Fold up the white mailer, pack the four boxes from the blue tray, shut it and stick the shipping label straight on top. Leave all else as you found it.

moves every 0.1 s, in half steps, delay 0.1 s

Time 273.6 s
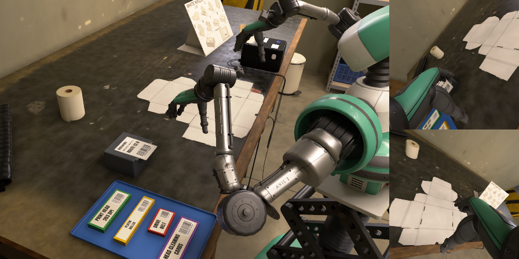C535 R556613531500600500430500571096t515488623i521606624m504606625r487607622l472604602e644589553 L505638457501600500570499429096t515512623i521394624m504394625r488393622l472396602e533638370

hold
B501497503
B504488512
B508475523
B513464534
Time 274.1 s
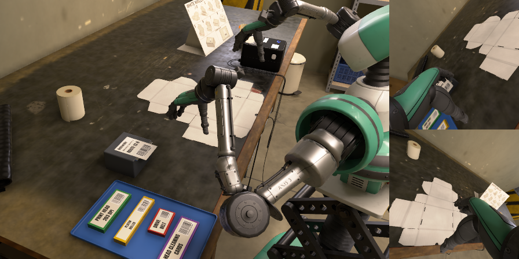C535 R555612531501600501428500569096t515488623i521606624m504606625r487607622l472604602e644589555 L506638455501600501572500431096t515512623i521394624m504394625r488393622l472396602e535638371

B517454543
B520447550
B522442555
B523441558
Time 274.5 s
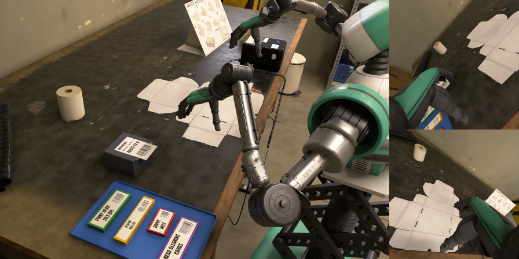C535 R553613541500600501419500559096t515488623i521606624m504606625r487607622l472604602e638589573 L514638459501600500581500441096t515512623i521394624m504394625r488393622l472396602e552639377

B522441558
B521444554
B519449548
B515458540
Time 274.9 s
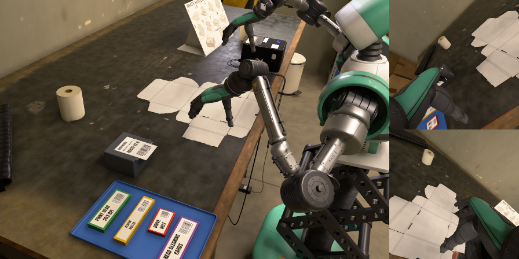C535 R547613550500600500411500545096t515488623i521606624m504606625r487607622l472604602e625589596 L523638463501600500589500455096t515512623i521394624m504394625r488393622l472396602e574639388

B511468530
R499498492 B507480519
hold
hold
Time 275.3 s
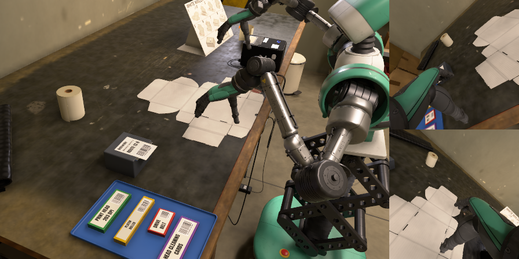C535 R544613554500600500407500538096t515488623i521606624m504606625r487607622l472604602e617589608 L526638466501600500593499462096t515512623i521394624m504394625r488393622l472396602e585638396

hold
Lm500502500
Li498500500m500519499r500511501l500502501
Li496500500m500544485r500542494l502524507
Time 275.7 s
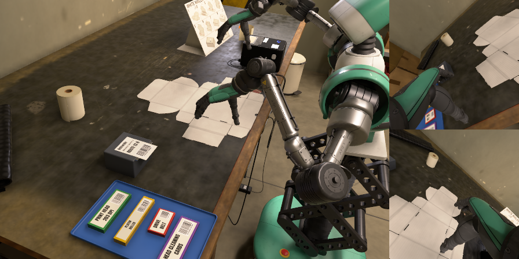C535 R544613553500600501407500538096t515488623i521606624m504606625r487607622l472604602e617589608 L526638464501600501593500462096t515512623i521394624m504395625r488393622l472396602e585638396

Li495500500m501555462r502563467l506554496
Lm502541456r503550448l507561468
Li498500500m502517469r502523457l505538455
Lm501504488l501510466
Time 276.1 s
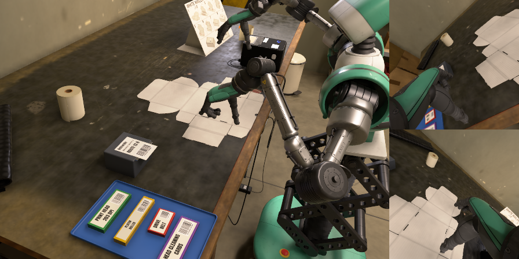C535 R544613553500600501407500538096t515488623i521606624m504606625r487607622l472604602e617589608 L526638465501600501593499462073t515512623i516395624m505453591r489457590l477451597e585638396

Lm500501494l500499484
Lm500500496r500500498
Rm500498500 Lr500499496l501500497
Ri498500500m500481499r500489501l500498501
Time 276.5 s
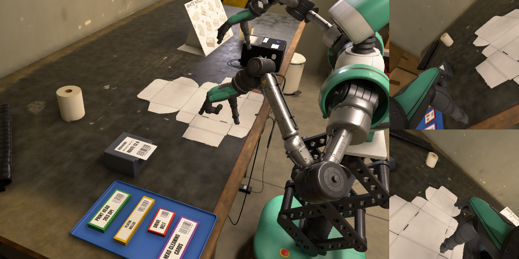C535 R544613553500600501407500538096t515488623i521606624m504606625r487607622l472604602e617589608 L526638465501600501593499462072t515512623i515394624m506457575r490461569l478461561e585638396

Ri496500500m500456485r500458494l502476507 Lr500500498l500500499
Ri495500500m502445462r502437467l506446496 Lr500500499
Rm502459456r503450448l507439468
Ri498500500m502483469l505462455
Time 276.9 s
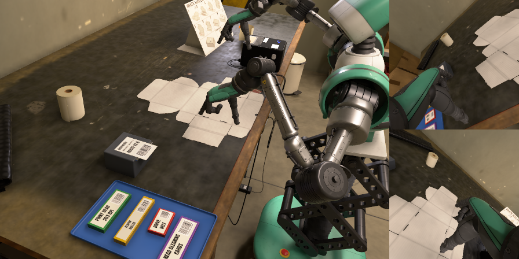C535 R544613553500600501407500538076t515488623i517605624m505552599r488550602l476562605e617589608 L526638465501600501593499462072t515512623i515394624m506456575r490460567l478461560e585638396

Rl501489465
Rm500499494l500500486
Rm500500496r500500495l501500495
Rl501501496
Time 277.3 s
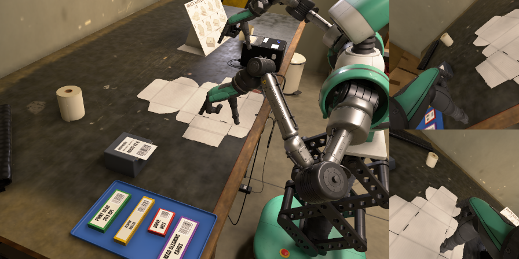C535 R544613553500600501407500538072t515488623i515605624m506544577r490540571l478538563e617589608 L526638465501600501593499462072t515512623i515394624m506456575r490460566l478461560e585638396

R501502496496498499500r500500498l501500498
R502508489493496496500r500500499l500501499
R504512480487494494500
R507516471481492491500e500506503
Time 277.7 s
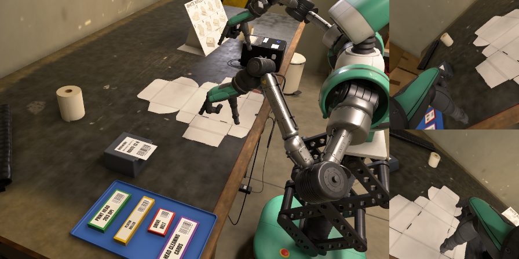C535 R544614551502600497407503536072t515488623i515606624m506544575r490540567l479539560e617590608 L526638465501600501593499462072t515512623i515394624m506456575r490460566l478461560e585638396

R508518464474492490500e502506504
R510518455468490488500e502514507
R514516448461490484500e499520510
R518512441455490481500e499520507
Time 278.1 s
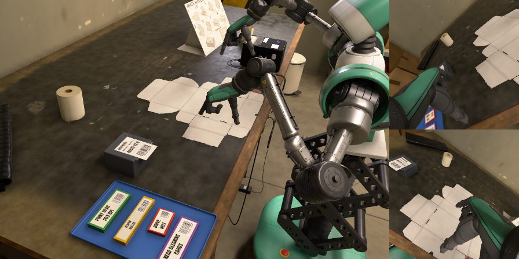C535 R546617544510598480405515529072t515488623i515606624m506544575r490540566l479539560e616592609 L526638465501600501593500462072t515512623i515394624m506456575r490460566l478461560e586638396

R520504435449490482500e501522508
R521496431444490479500e499524507
R524484431438494477500e501528508
R522468434430498473500e502532510
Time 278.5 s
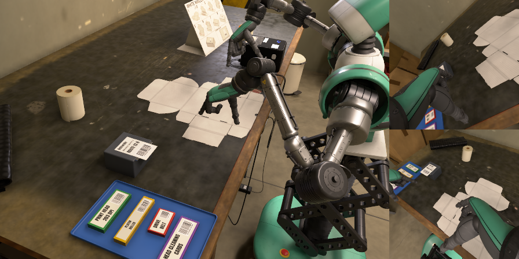C535 R551618526527578444408539510072t515488623i515606624m506544575r490540566l479539560e616597611 L526638465501600501593499462072t515512623i515394624m506456575r490460566l478461560e585638396

R515452438425502470500e503534511
R507438447420506469500e503536511
R496422462417510467500e503540511
R482412481414514461500e505542510
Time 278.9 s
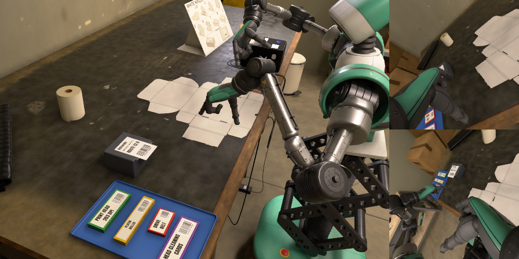C535 R554607514537538415417555489072t515488623i515606624m506544575r490540566l479539560e617603613 L526638465501600501593499462072t515512623i515394624m506456575r490460566l478461560e585638396

R463406505412520457500e509542511
R447406530411526453500e508542509
R428420557410530447500e512546511
R407438583413534441500e513546509
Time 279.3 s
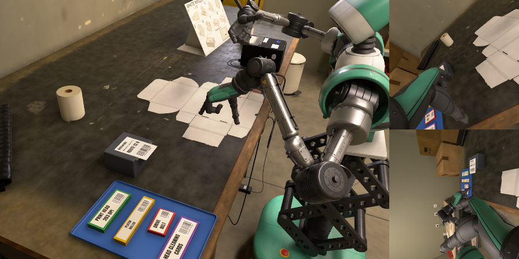C535 R545583515520462410433562459072t515488623i515606624m506544575r490540566l479539560e618611614 L526638465501600501593499462072t515512623i515394624m506456575r490460566l478461560e585638396

R394460607415538436500e516544509
R388496623417540431500e515546508
R388532636419540425500e517544507
R389572643423540421500e519542506
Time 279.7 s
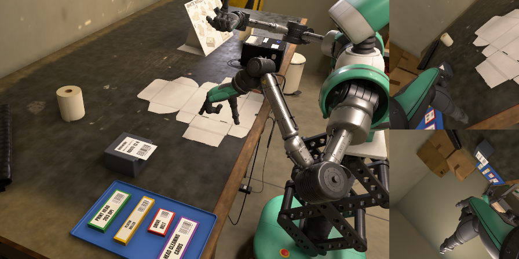C535 R521576539469419450447558438072t515488623i515606624m506544575r490540566l479539560e621620616 L526638465501600501593499462072t515512623i515394624m506456575r490460566l478461560e585639396

R401608642426538418500
R417632635427534414500
R435644627423530413500e513526503
R452646620420528416500e510524501
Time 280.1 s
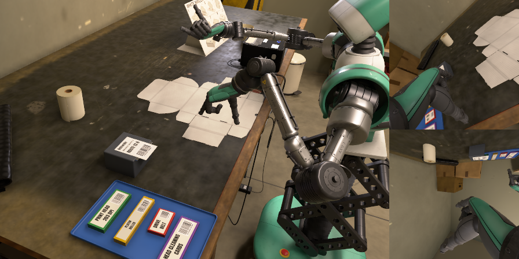C535 R499600571418443507461547421072t515488623i515606624m506544575r490540566l479539560e624628617 L526638465501600501593499462072t515512623i515394624m506456575r490460566l478461560e585638396

R466644620419530417500e504518498
R482638623423536418500e498508496
R501634619430536419500e494504495
R522620602442532424500e491500495
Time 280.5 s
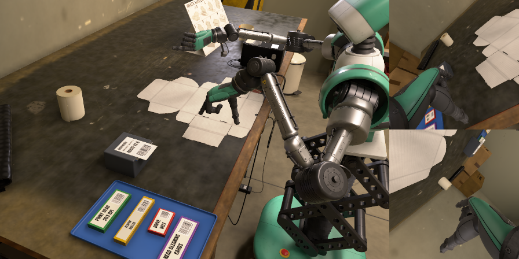C535 R493634599411514543460519410072t515488623i515606624m506544575r490540566l479539560e625631617 L526638465501600501593500462072t515512623i515394624m506456575r490460566l478461560e585639396

R540604578450524429500e491498495
R553586555456516435500e490496494
R559570533457508440500
R562554518456502447500
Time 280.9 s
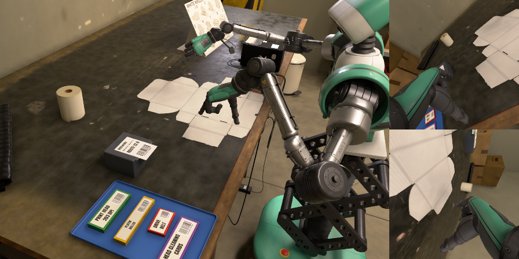C535 R503657614439569540453509412072t515488623i515606624m506544575r490540566l479539560e624631616 L526638465501600501593499462072t515512623i515394624m506456575r490460566l478461560e585638396

R563538505456500453500
R561526498459496459500
R558516492462492464500
R552504490464492471500
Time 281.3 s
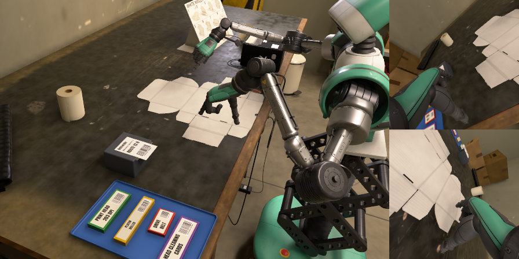C535 R518666614466593513455496411072t515488623i515606624m506544575r490540566l479539560e622631615 L526638465501600501593499462072t515512623i515394624m506456575r490460566l478461560e585638396

R546498487466492475500
R541494491470490479500
R535492491475490483500
R529490494481492488500
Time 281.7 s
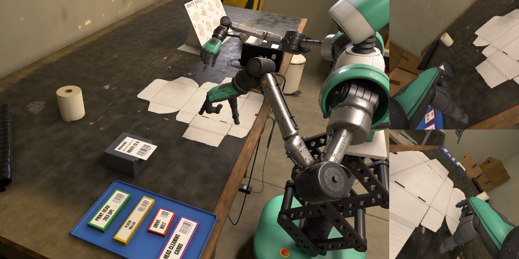C535 R528666611483598488459482411072t515488623i515606624m506544575r490540566l479539560e621631614 L526638465501600501593499462072t515512623i515394624m506456575r490460566l478461560e585638396

R524492494484494491500
R517494496488496492500
R508496497
R503498500499498499500
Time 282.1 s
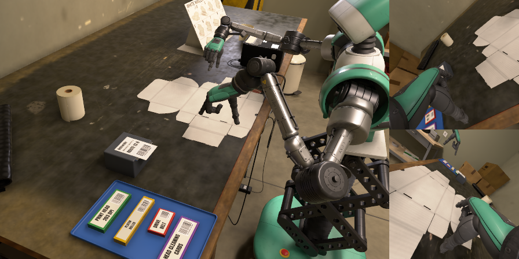C535 R532664609489597477461475412072t515488623i515606624m506544575r490540566l479539560e620631614 L526638465501600501593499462072t515512623i515394624m506456575r490460566l478461560e585638396

hold
hold
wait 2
R501504499t500504501i500496501 L491510522503516503500t500496501i500504501
R500510497t500510501i500491501 L483520544506532502500t500490502i500509502
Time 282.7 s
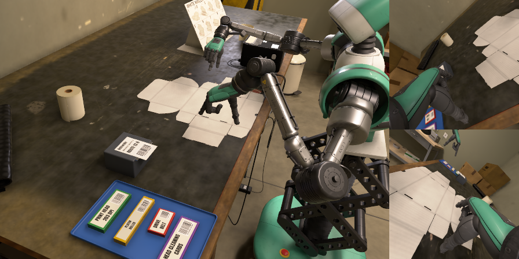C535 R533664609490597477461474411072t515488623i515606624m506544575r490540566l479539560e620630613 L526638465501600501593499462072t515512623i515394624m506456575r490460566l478461560e585638396

R499514499t500511501i500488501 L478526552506538502500t500489501i500512501
R499514499t500511500i500487496 L476526554507538504500t500488500i500514496
R500514500501502499500t500510495i500487489 L476526554507538504500t500490495i500511492
R501514499t500512488i501487483 L478524552507540504500t500490489i500511485
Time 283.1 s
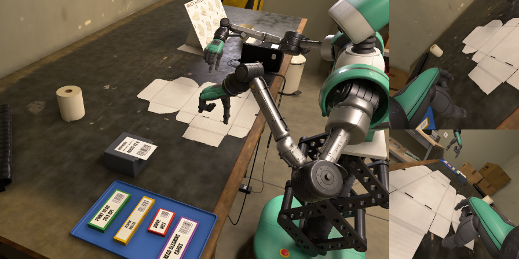C535 R533667609490597477461475411053t515500624i515591624m506544575r490540566l479539560e620632613 L522643475500600504580503440053t515500625i515409625m506456575r490460566l478461560e583640399

R501514499t501512483i501489487 L478524552510540504500t501488483i501511486
R499514499t501510487i500497493 L476526554510538504500t501491487i501509491
R499514499t500505493i500497499 L476526554507538504500i500503497
R499514499t500503498i500498500 L478526552507538504500t500497497i500502499
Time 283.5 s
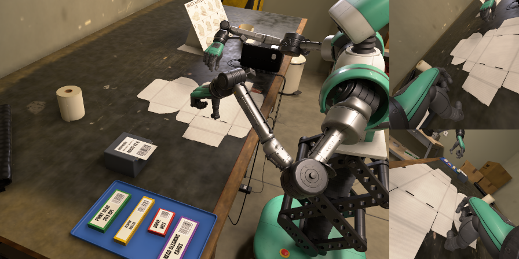C535 R533670609490597477460475412031t516514611i516577608m506544575r490540566l479539560e620633613 L518648485500600510562508422032t517486611i516423609m506456575r490460566l478461560e577644406

R500512500503500500500t500502499i500499500 L478526552507538504500t499500500
R501512499t500505499i500497499m500500498r500501498l500500499 L478526552507538504500t500498499i501504499m500500498r500500499l501500499
R501512499t500501500i500499500m500500499r500501500 L478524552507538504500i500500501m500500499l501500500
R500512500t500502500i501496499m500500499r500500499 L478526552507538504500t500498499i500499500
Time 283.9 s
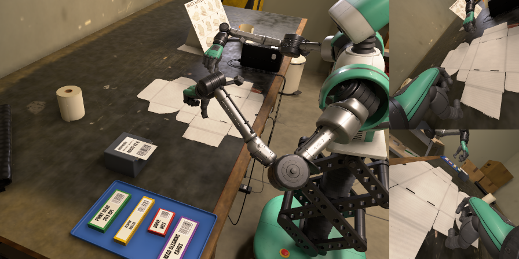C535 R532673609490597479460476411025t516519606i516575607m506544574r490540566l479539560e620634612 L512654499501599515534514407027t516483607i517427607m506456574r490460566l479461560e571649416

R499510499t500499500i500501500m500500501r500500501l500500501 L478526552507538504500t500499500m500500501
R499510499501500499500i500501500 L476526551507538504500
R501510499 L476524551507538504500
R501510499 L476524551507536504500
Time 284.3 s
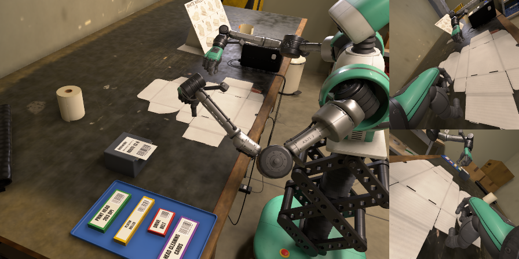C535 R532676608491597479460477411024t516520606i517574607m506544574r490540566l479539560e620635612 L507660510504598519505519402025t516481606i517426607m506456574r490460566l479461559e564651430

R500510500 L478526552507536504500
R500510500503500500500 L478528552507536504500
R500512500 L481540545504532504500
R500512500 L488556535499524504500
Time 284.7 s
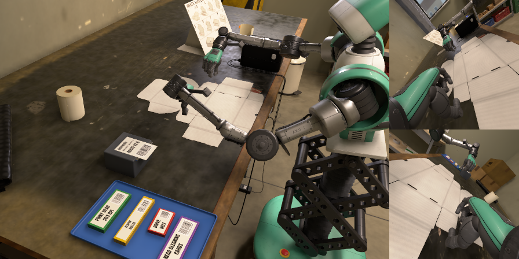C535 R532678608491598480460478411024t516520606i517574607m506544574r490540566l479539560e620635611 L503666522508597523478524406025t516481606i517426607m506456574r490460566l479461559e558648446

R501510499 L494566519496512504500
R501508499501500499500 L499562507495504503500
L501540501496500502500
L500512500
